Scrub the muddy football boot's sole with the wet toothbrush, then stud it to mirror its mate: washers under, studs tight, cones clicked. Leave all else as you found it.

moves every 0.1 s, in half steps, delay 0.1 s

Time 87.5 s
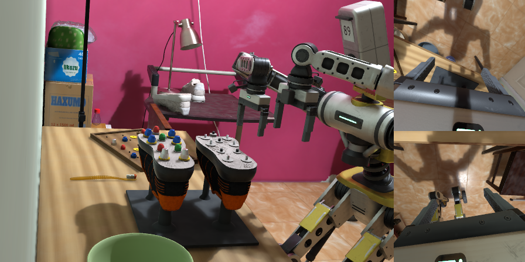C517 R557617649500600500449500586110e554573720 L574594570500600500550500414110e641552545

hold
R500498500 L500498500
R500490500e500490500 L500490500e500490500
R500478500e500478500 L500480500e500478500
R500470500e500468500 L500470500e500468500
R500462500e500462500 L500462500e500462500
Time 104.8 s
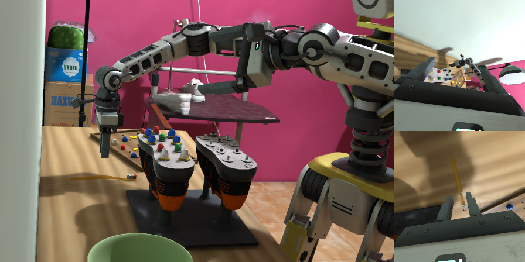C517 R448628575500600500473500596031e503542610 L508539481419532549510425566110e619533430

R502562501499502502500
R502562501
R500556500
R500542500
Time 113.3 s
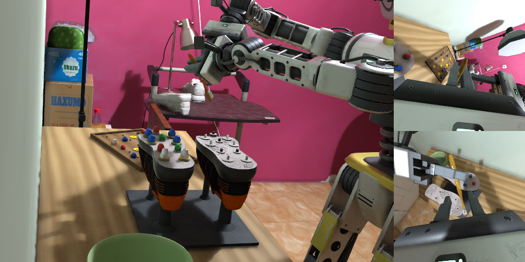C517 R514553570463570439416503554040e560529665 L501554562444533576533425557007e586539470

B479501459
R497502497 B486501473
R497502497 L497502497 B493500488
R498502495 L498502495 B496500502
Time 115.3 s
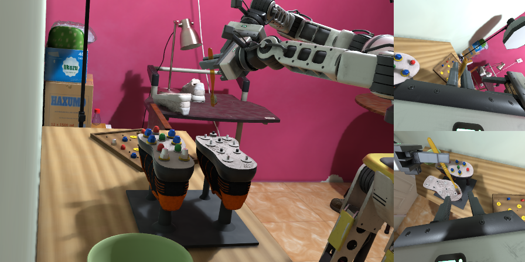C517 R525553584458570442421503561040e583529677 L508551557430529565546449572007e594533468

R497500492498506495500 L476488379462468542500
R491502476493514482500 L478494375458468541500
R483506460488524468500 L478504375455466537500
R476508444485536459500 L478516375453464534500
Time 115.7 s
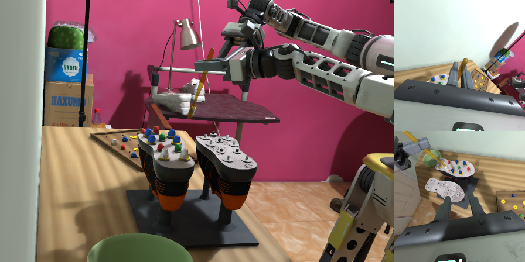C517 R524553580460572443427513567040e581528675 L504549530410520539536486592007e602543459

R474510439484542452500 L481524378451464529500
R473510436485544450500 L484532382449462526500
R473508436487546451500 L485542384452462521500
R473508436488548451500 L485552389459466515500
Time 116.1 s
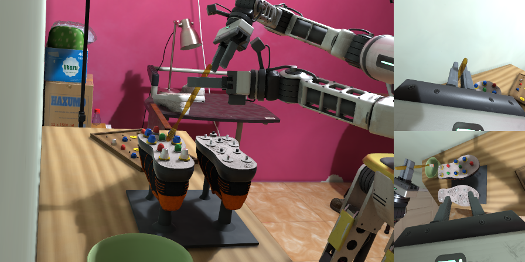C517 R518555566470578445461542582040e569524661 L500555504401508506508528596007e609551454

R473508436490548452500 L486558396469474511500
R473508436491548455500e467482420 L489566406
R475508437493550456500 L490570408
R476508435496550455500 L490572408
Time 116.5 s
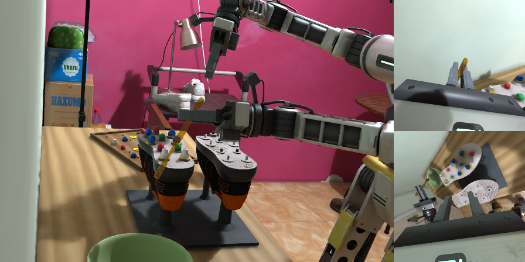C517 R512557552480584449511553584040e560521644 L497569481401502490492544589007e613558452

R474510439497548457500 L489570415
R476508446497544462500 L490564424
R482506457498538469500 L494552439
R488502468501528478500 L495536456
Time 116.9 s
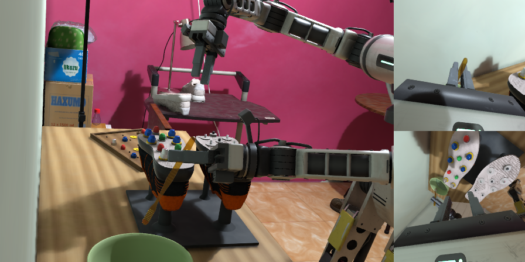C517 R507559539491588453554544571040e556520624 L495583463400502490492544589007e618566453

R491500481500516489500 L498522475
R497500492500506496500 L500510491
hold
L500498500
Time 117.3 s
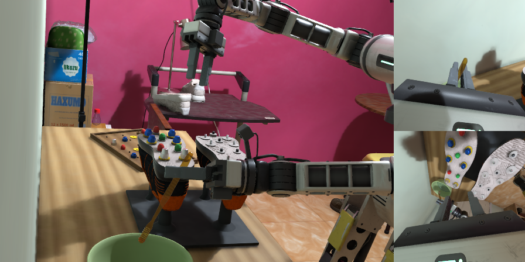C517 R506559536493588454565539565040e556520616 L494588459400502490492544589007e619570454

hold
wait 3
L497550503498500499500
L496600505
L498624506e477548553
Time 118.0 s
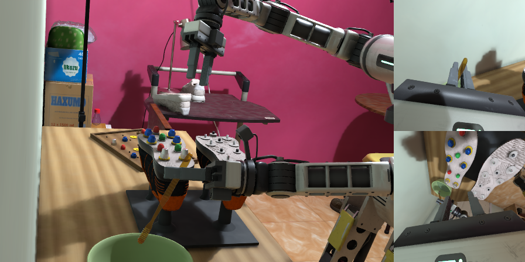C517 R506559536493588454565539565040e556520616 L494591458400502490492545589007e618572456

L499612502e466524548
R500500500 L499566502498500499500
L500522500
hold
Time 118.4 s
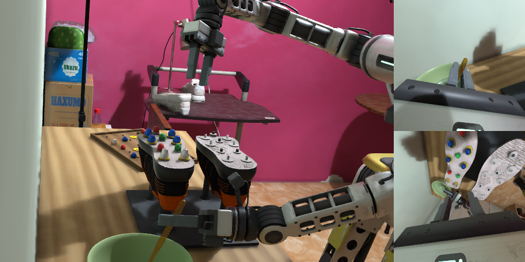C517 R505559536493588454565539565040e556520616 L494613459400502491493545589007e613580466

L500500500
L500496500
L500472500
L500444500
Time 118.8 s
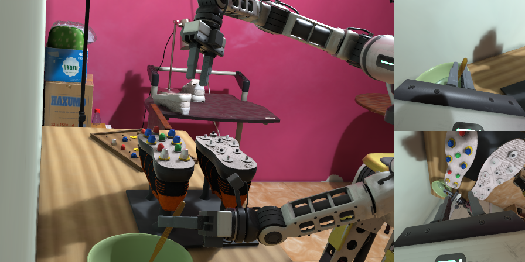C517 R505559536493588454565539565040e556520616 L494613459401503490492546589007e613580466

L504414506496506500500
L511396516487512499500e534466447
L530396537478520499500e539446436
L552416562474528500500
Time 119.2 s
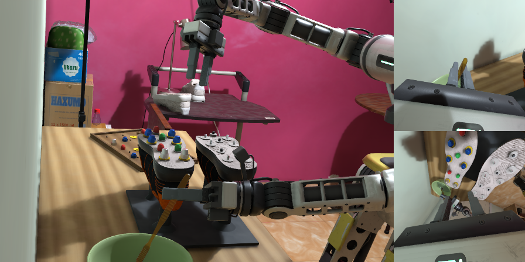C517 R505559536493588454565539565040e556521616 L495596460400503494496549587007e619576458

L567440577472530499500
L576458587472532499500
L578466591471532501500
L578468591472532505500
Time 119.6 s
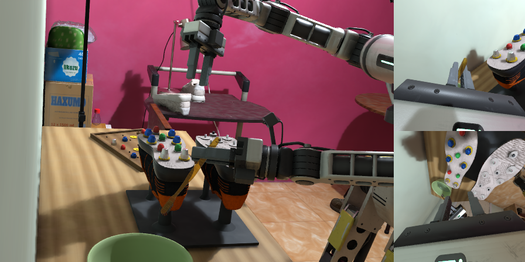C517 R505559536493588454565539565040e556520616 L508582476401505515514566574007e629563445

L580474591473532506500
L581480594473532508500
L583488595474530509500
L584496593474530510500
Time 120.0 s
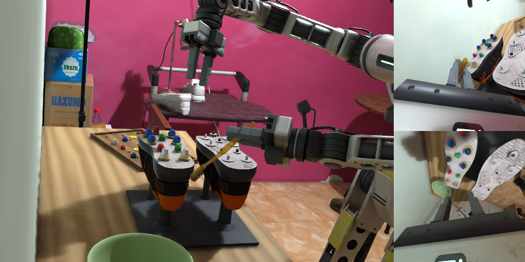C517 R505559536493588454565539565040e556520616 L526576496407506536526580554007e637556440

L584506593475532513500
L584514593475534513500
L582520592477532514500
L583522590478532515500
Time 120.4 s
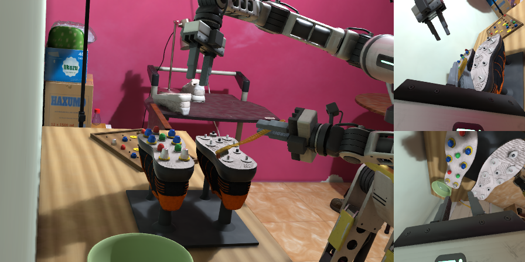C517 R505559536493588454565539565040e556520616 L542576514416507553529590534007e642555439

L577520584481530514500
L567522572484526513500
L549528554488520512500e491518507
L530536532492512508500
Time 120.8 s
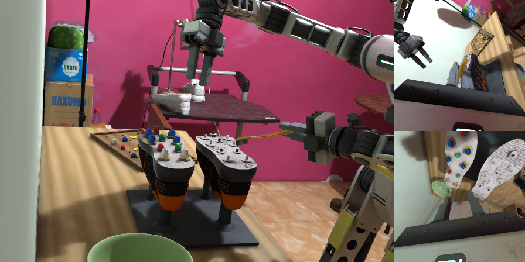C517 R505559536493588454565539565040e556520616 L561581535430509571523597511007e642558440

L513542514497506503500
L505540504
L500532500
L493524497
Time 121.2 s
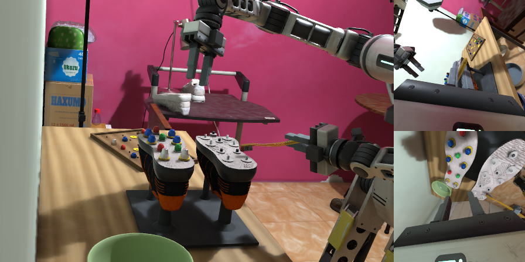C517 R505559536493588454565539565040e556520616 L566590539434509575520598506007e641563442

L460514487
L426506479
L407502473
L419502476
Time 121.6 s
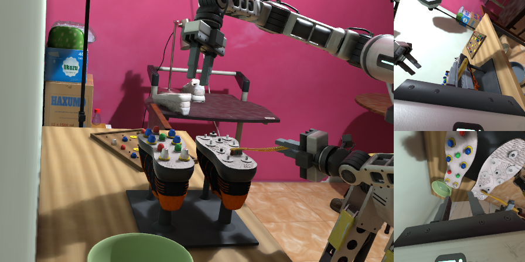C517 R506559536493588454565539565040e556520616 L557593537434508575519598506008e636563443

L489502495
L563502516
L600502526e572532490
L592500525
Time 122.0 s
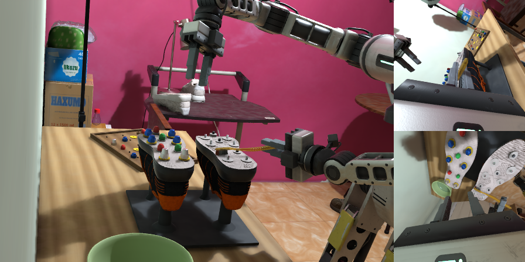C517 R505559536493588454565539565040e555520616 L554593536434508575519598506008e634563444

L518500508
L443502486
L404502476
L413502475
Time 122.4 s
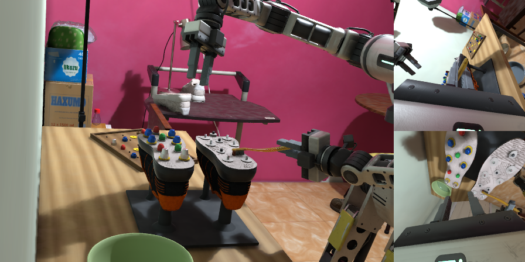C517 R506559536493588454565539565040e556520616 L558593537434508575519598506008e638565443

L485500494
L561500515
L596502524e574536491
L592502525
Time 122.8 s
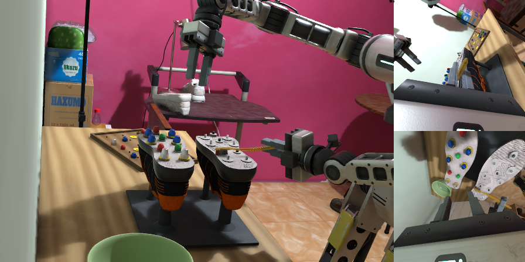C517 R505559536493588454565539565040e555520616 L554593536434509575519598506008e635564444

L556500518
L522500510
hold
L504502502
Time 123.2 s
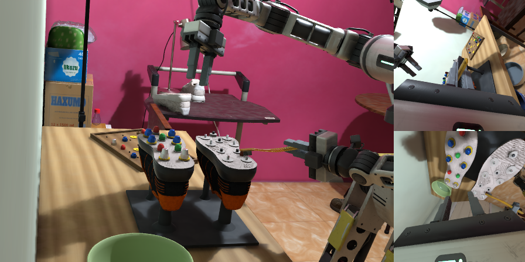C517 R506559536493588454565539565040e556520616 L566593539434508574519598506008e643567443

hold
hold
L464502489
L424502478
